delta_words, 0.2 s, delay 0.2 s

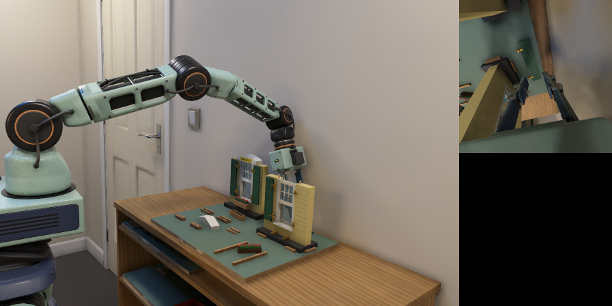R 219 375 1126, 23 93 -27, 79 -1 62, 40. Base. Camera 451, 1 18 98, 100 -3 0

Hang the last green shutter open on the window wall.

R left 2 down 19 tipaway 0 B500500500
